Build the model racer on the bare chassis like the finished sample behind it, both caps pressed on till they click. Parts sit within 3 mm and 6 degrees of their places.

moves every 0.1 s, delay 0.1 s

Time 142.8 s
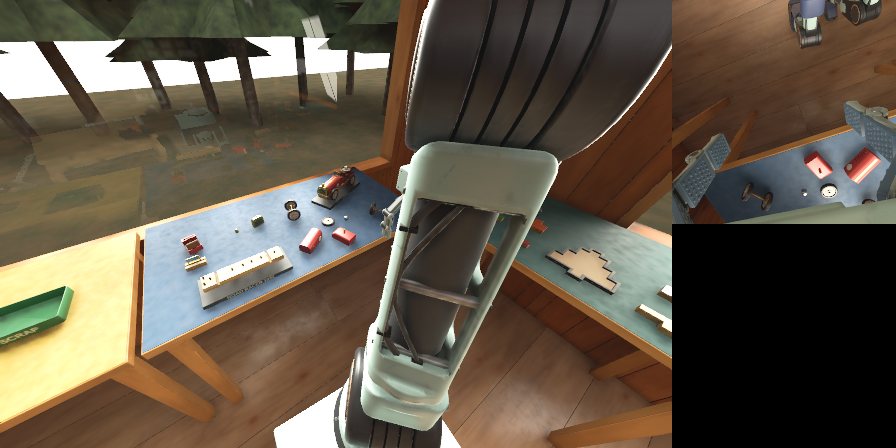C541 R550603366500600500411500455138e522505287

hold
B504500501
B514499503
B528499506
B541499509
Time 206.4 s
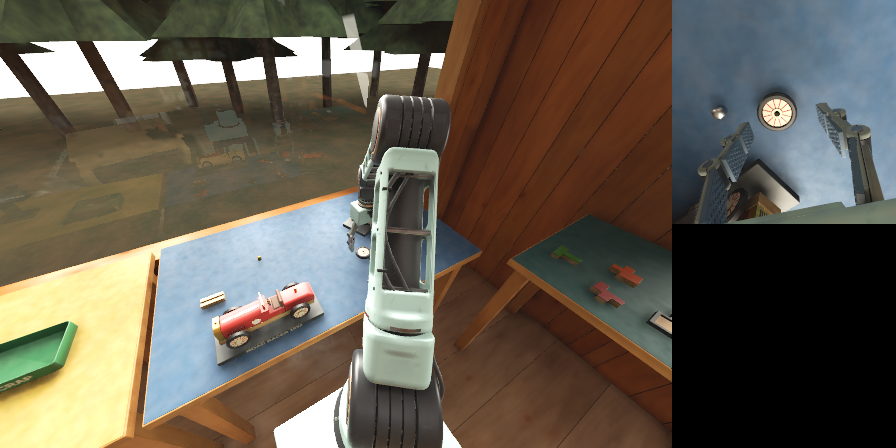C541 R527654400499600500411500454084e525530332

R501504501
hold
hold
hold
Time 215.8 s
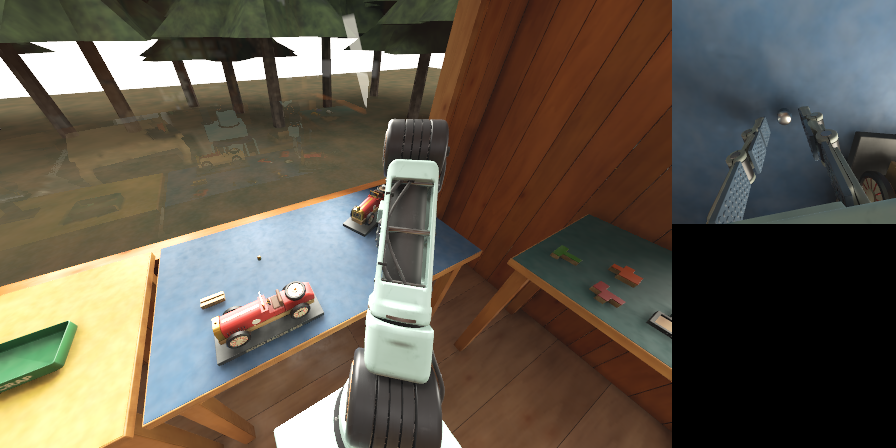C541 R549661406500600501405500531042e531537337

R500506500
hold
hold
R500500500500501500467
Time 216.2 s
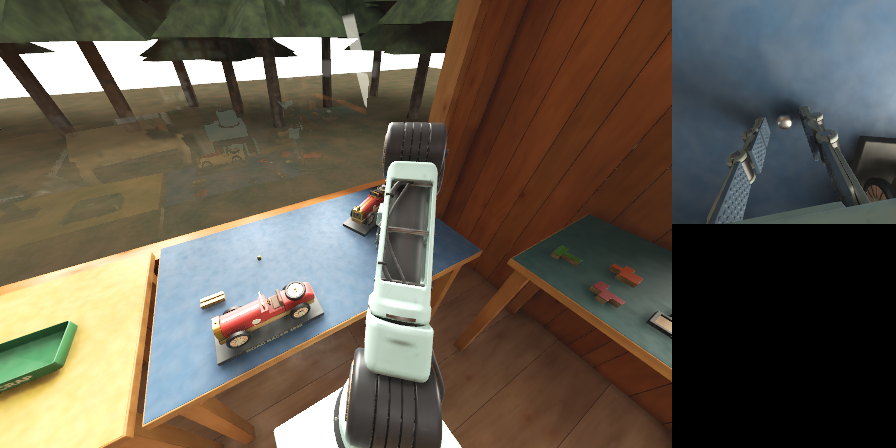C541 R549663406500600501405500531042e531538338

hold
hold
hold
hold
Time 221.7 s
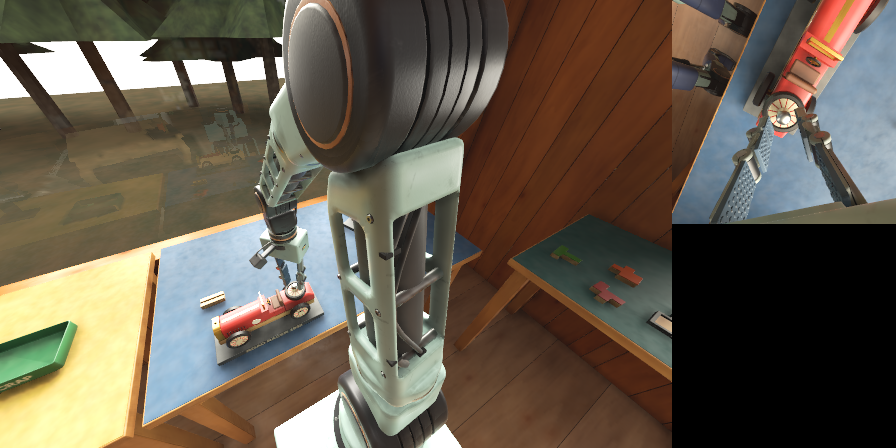C541 R470633343500600501405499531031e506505287

hold
hold
hold
hold
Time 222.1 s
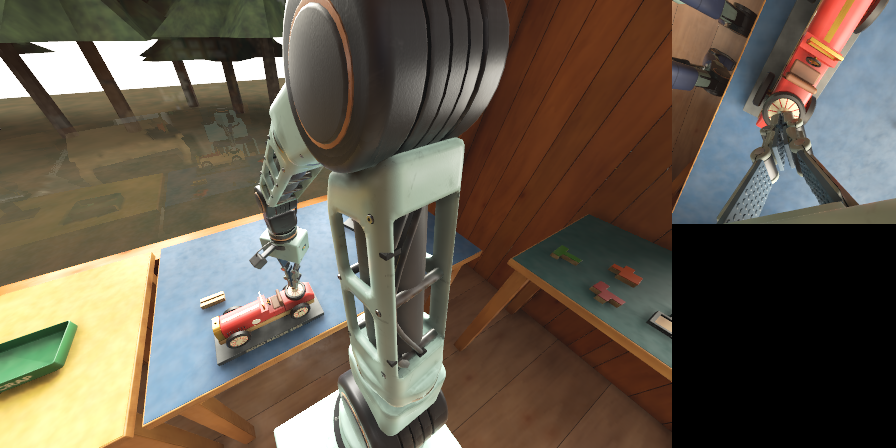C541 R470633343500600501405499531000e506505287

R500502500
R500505500
R500508500
R500509500
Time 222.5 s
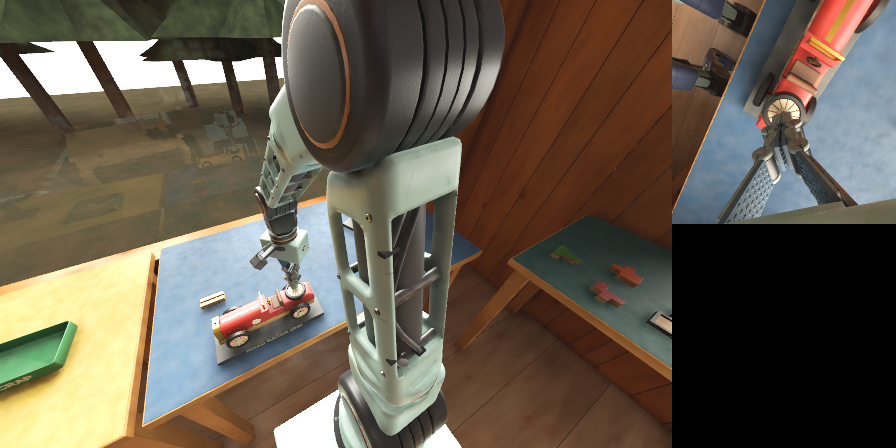C541 R470634343500600501405500531000e506506287

R500513500
R500516500
R500517500
hold
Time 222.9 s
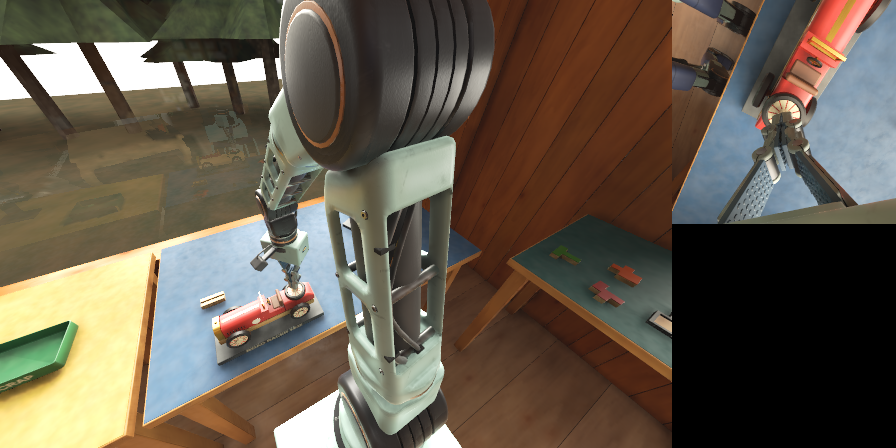C541 R469635344499600502405499531000e505506289

hold
R500503500
R499490502499500499530
R493482509500500500500
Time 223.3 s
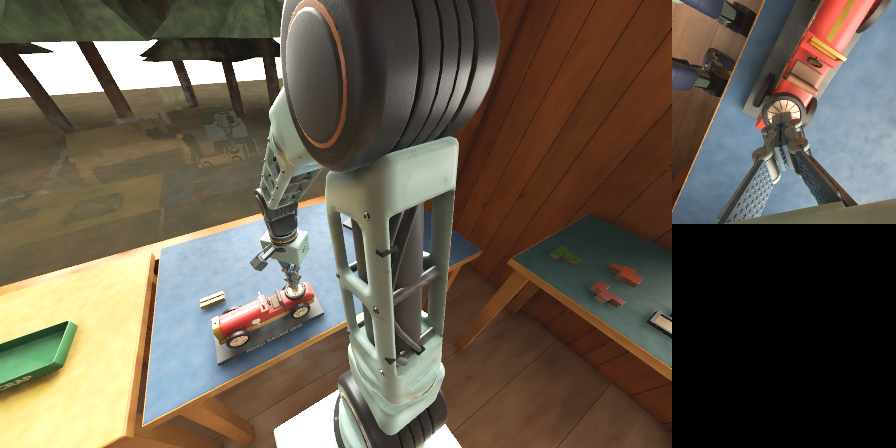C541 R470634343500600501405500531000e506505287

R486481516
R476494527
R468505536
R466514539
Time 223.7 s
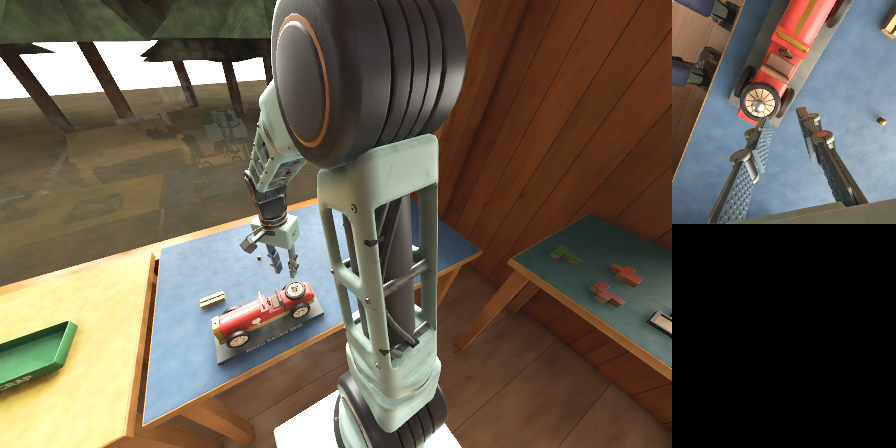C541 R462629352500600501405499531036e504507291

R466518538e476521542
R465521539
R467523539
R467524537
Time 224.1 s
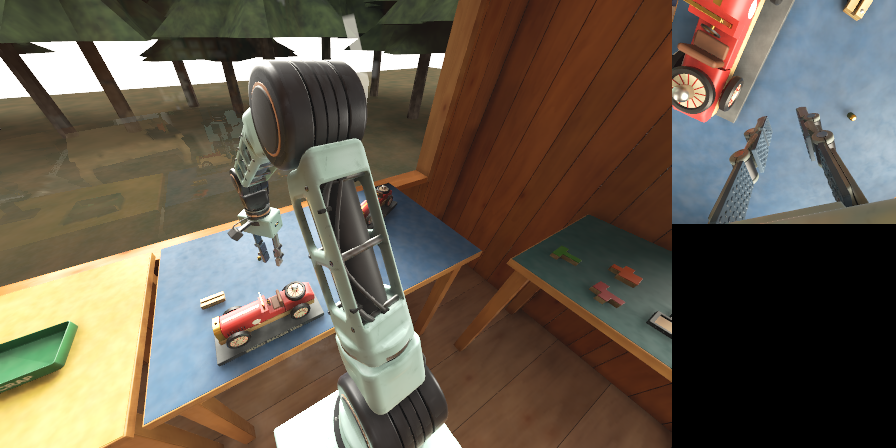C541 R447637369500600500405500531036e493516309

R467525538
R467525538
R469525536
R474522530
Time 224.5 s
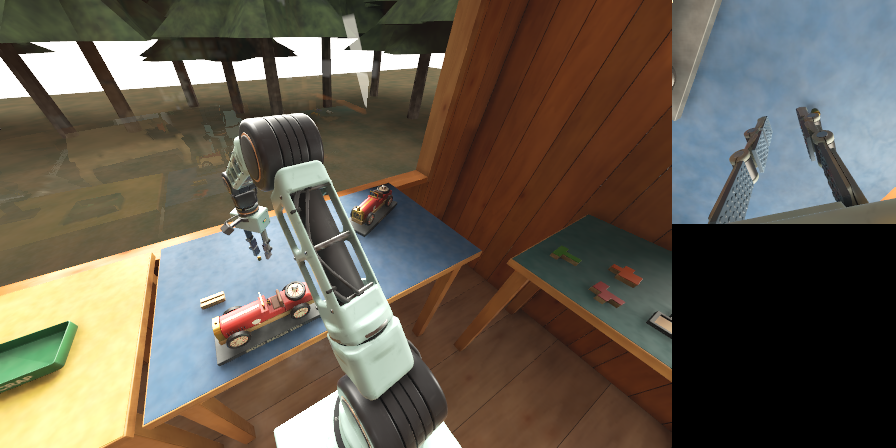C541 R433648385501600500405500531036e481532323

R479518525501501501500
R486511517
R493506509
hold
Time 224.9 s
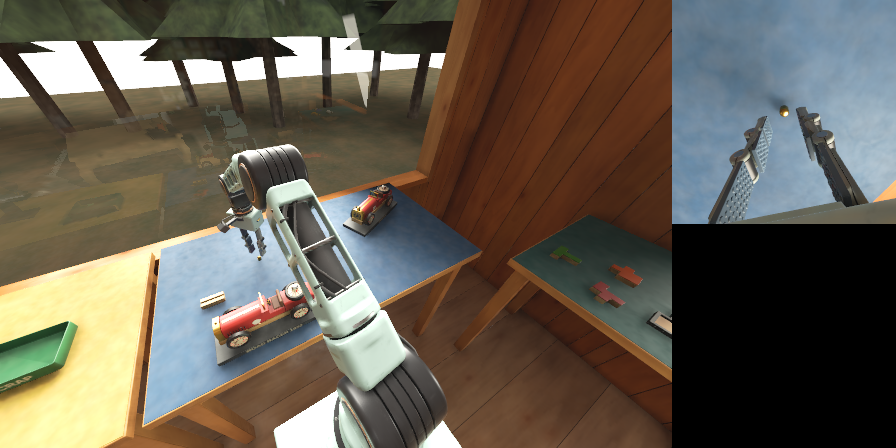C541 R425655394500600501405500532036e474546332

hold
hold
R500500500
R500502500
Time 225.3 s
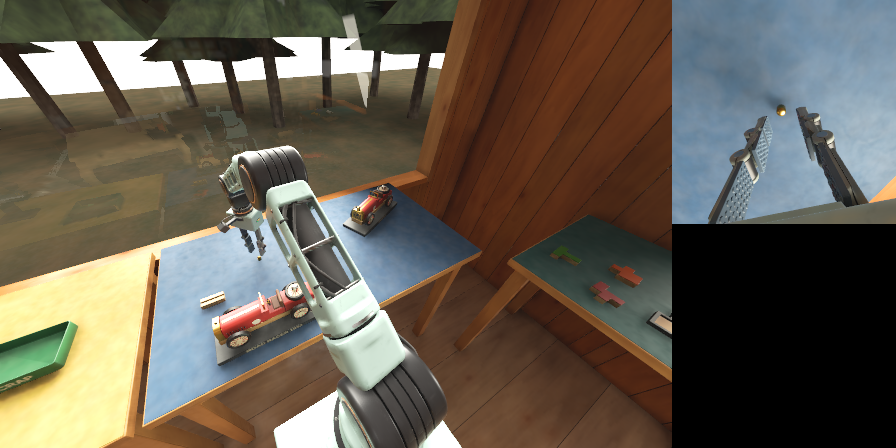C541 R425655394500600501405499532036e474546332

R501509498
R502516496
R501517497
R500513499
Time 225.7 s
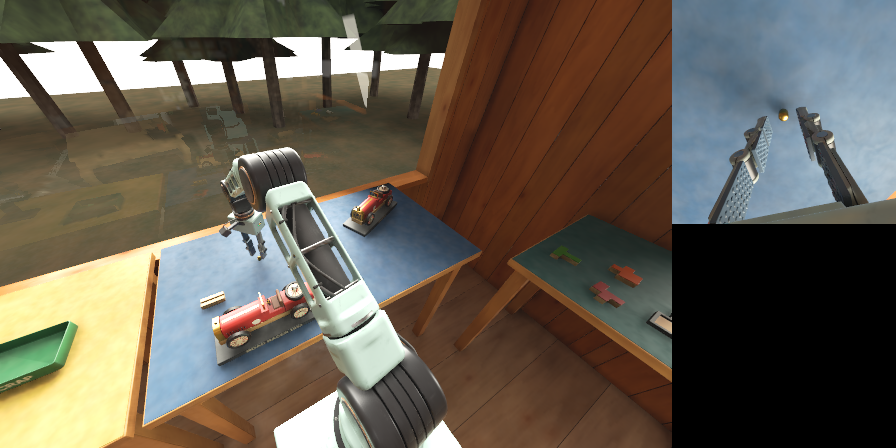C541 R425660393500600501405499532036e473548332

R500509500
R500506500
hold
hold
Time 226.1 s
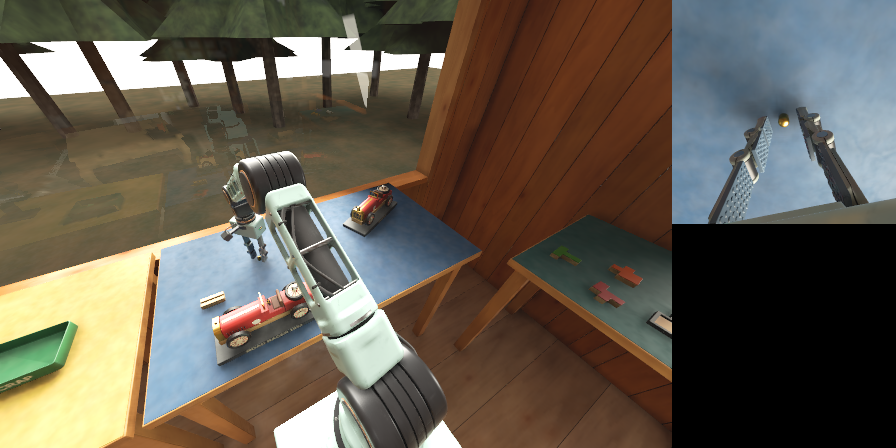C541 R425663393500600501405499532036e473549333

R500500500500500500464
hold
hold
hold
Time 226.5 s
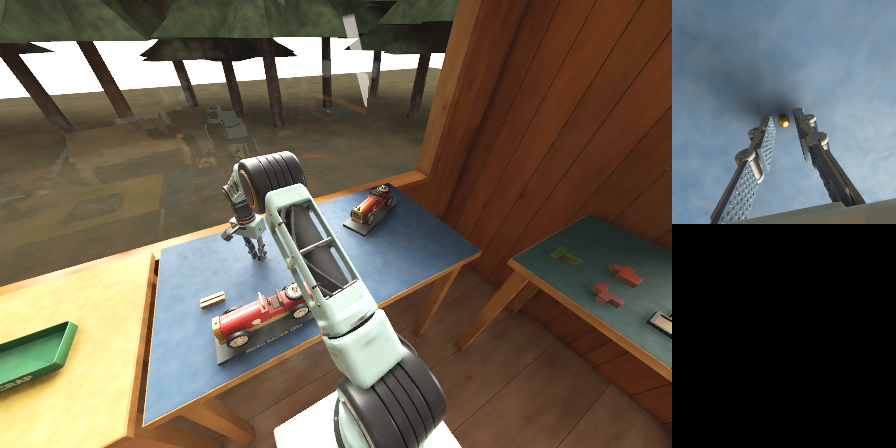C541 R425663393500600501405499532021e473549333

hold
hold
R500498499
R500490496
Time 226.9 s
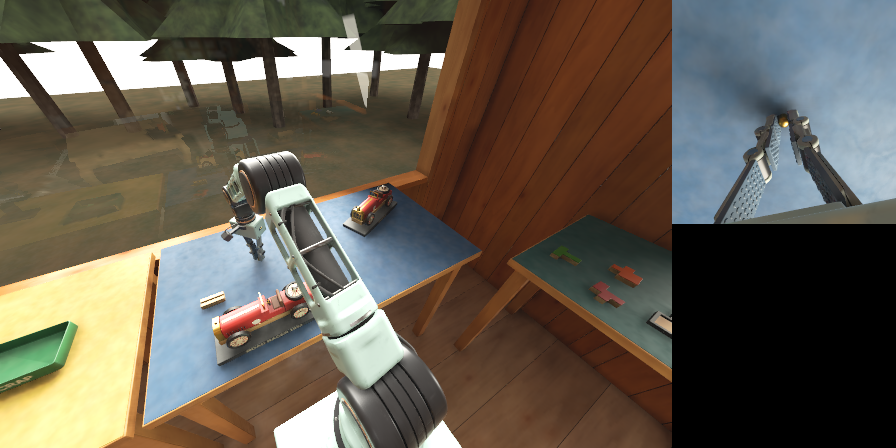C541 R425663393500600501405499532013e473549333

R499481491
R499475477
R498473463
R498473454
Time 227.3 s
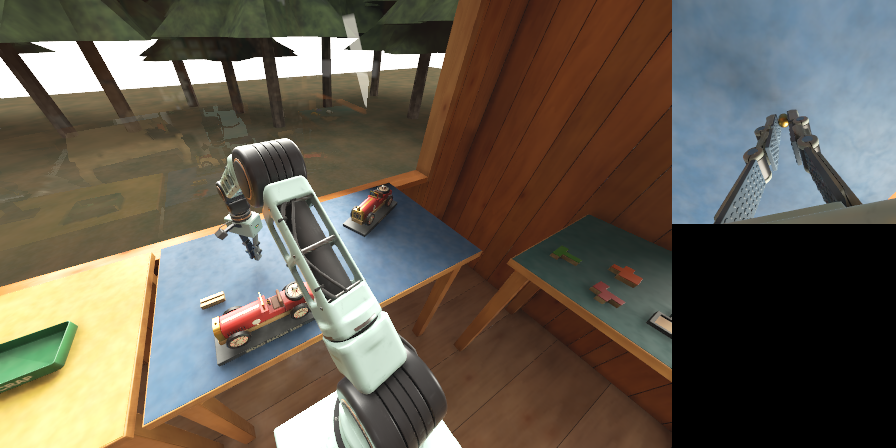C541 R425655386499600502405499531013e474542328

R498474451
R499475449
R498476450499499499500e511473470
R497477448e512475470
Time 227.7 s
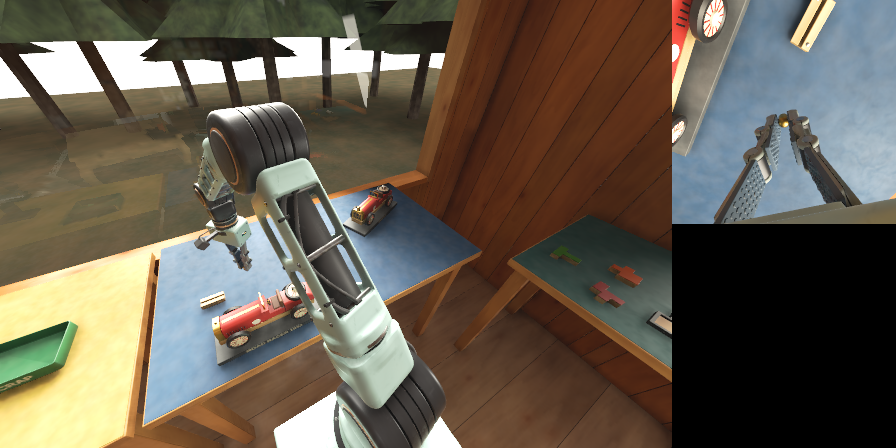C541 R424642362499600502405499531013e479524311

R498479448
R498480447
R498482447
R497484446
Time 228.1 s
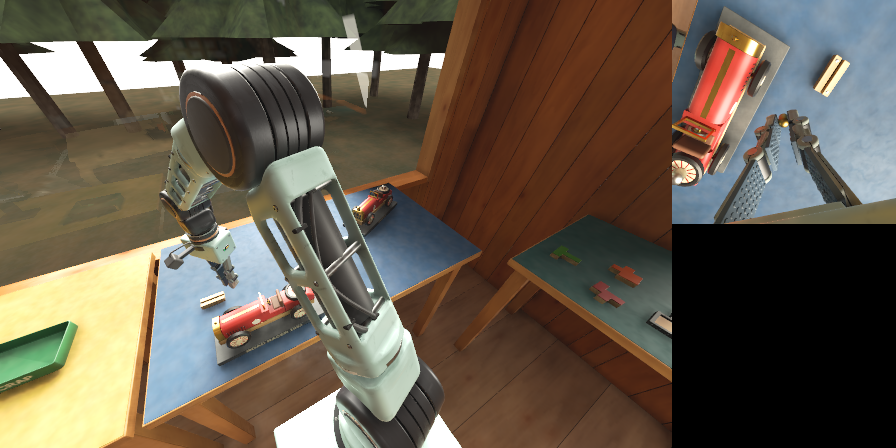C541 R423633339499600502405499531013e484514297

R497488448
R498496455
R499504465
R499508481
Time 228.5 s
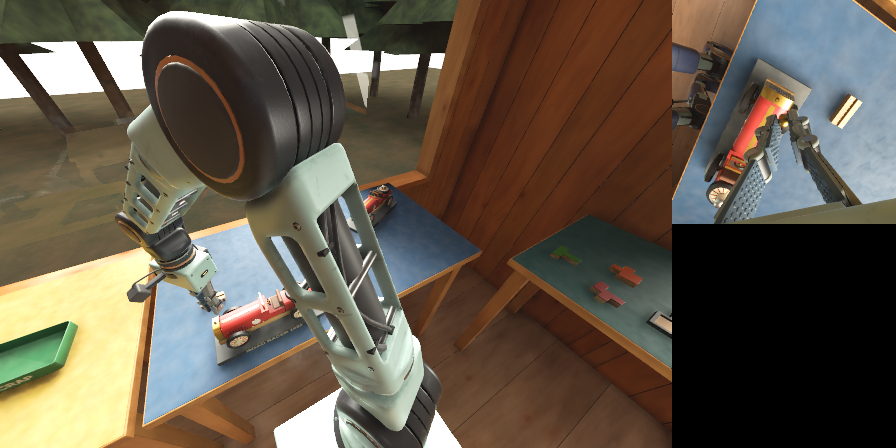C541 R422631321500600502405499531013e487511289

R499508492
R500505498
hold
R500501500
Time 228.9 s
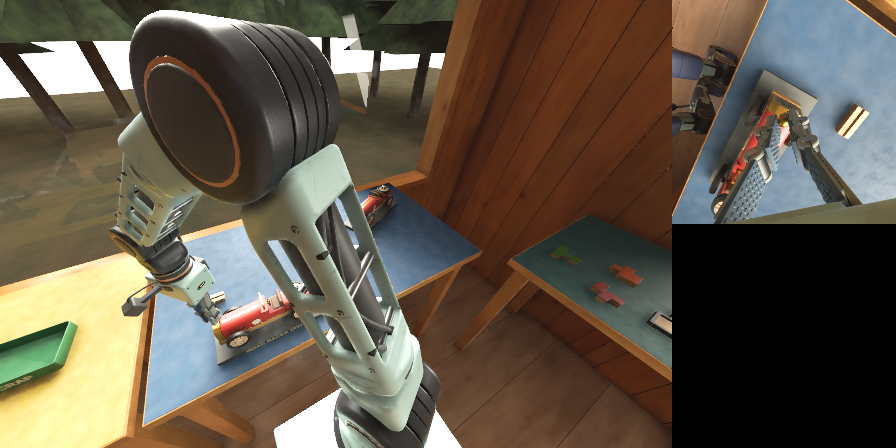C541 R422633317500600501405500531013e486511288

hold
hold
hold
R499503501
R499507501
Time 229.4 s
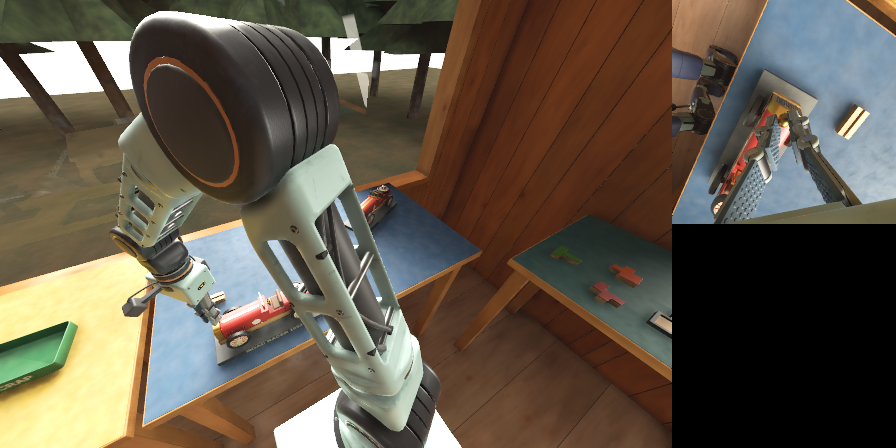C541 R422634317500600501405500531013e486511288

R499508501
R500506500
R500505500
R500504500
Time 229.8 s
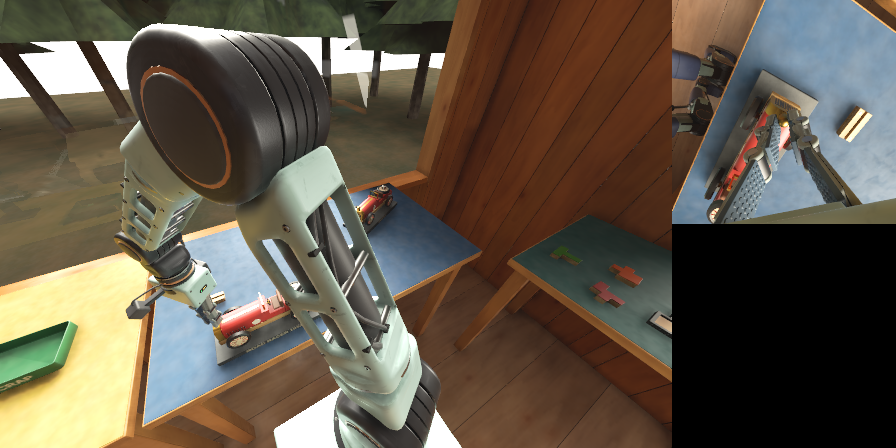C541 R422637318500600501405500531013e485512289

hold
R500501500
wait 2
R500501500500500500513
hold
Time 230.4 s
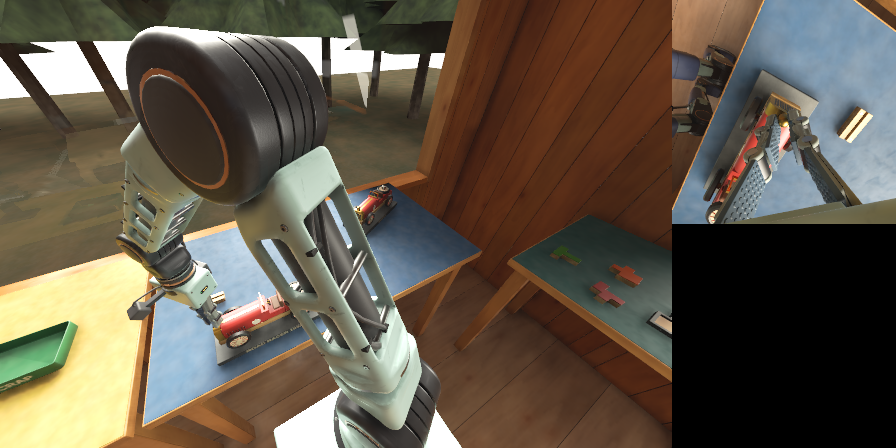C541 R422637318500600501405499531013e484512289

hold
hold
R500497500
R500491500
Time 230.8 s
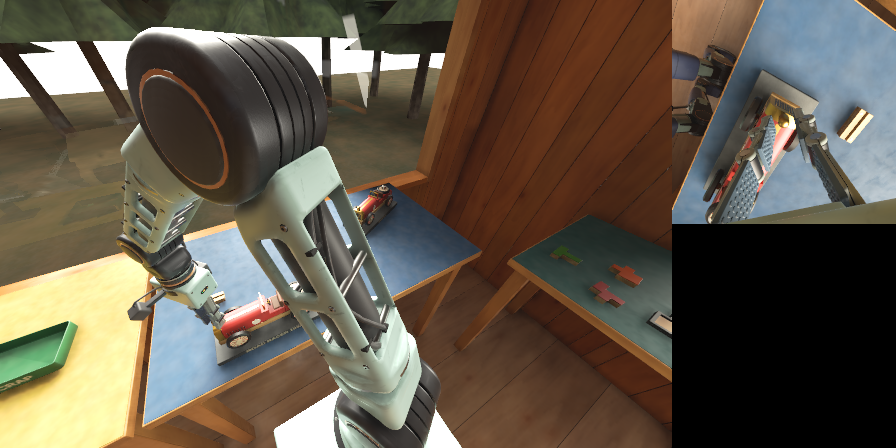C541 R422637318500600501405500531026e484512289

R500488500
R500492500
R500497500
hold
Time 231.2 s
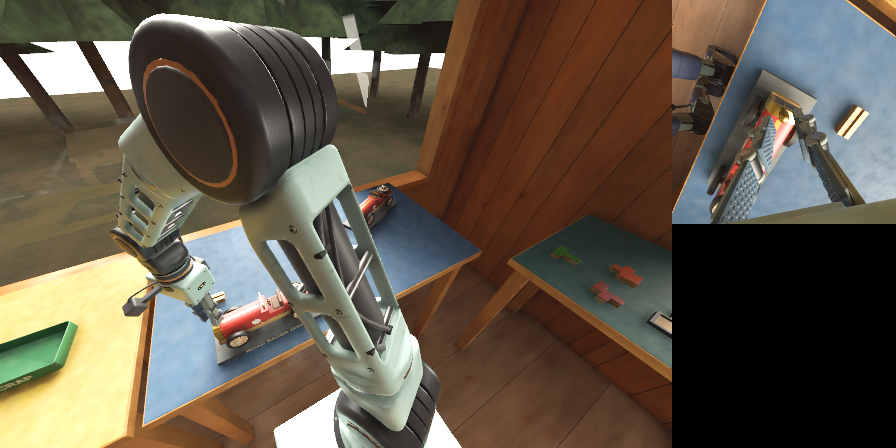C541 R422634318500600501405499531026e486511288

R500500500500500500474
hold
hold
hold
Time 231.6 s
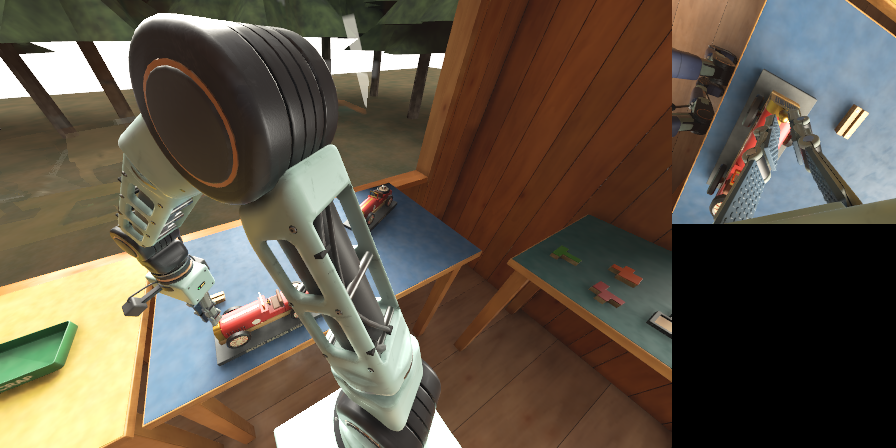C541 R422634318500600501405499531002e486511288

hold
hold
hold
R500503500
R500506500
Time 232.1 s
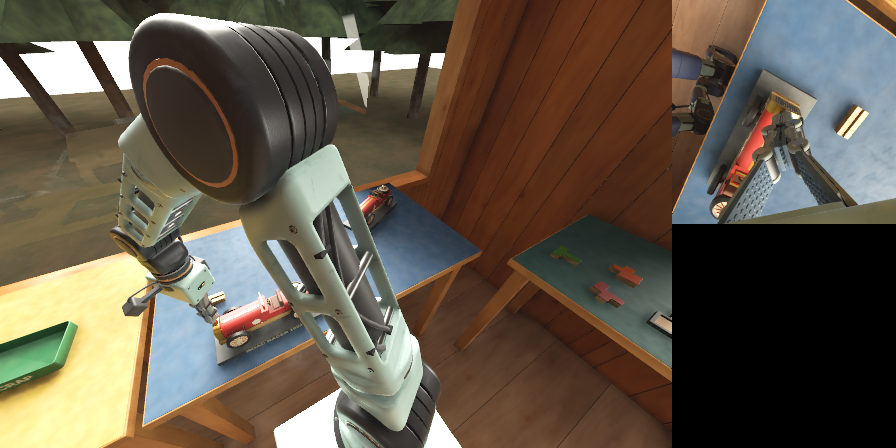C541 R422634318500600501405499531000e486511288

R500509500
R500511500
R500514500
R500516500
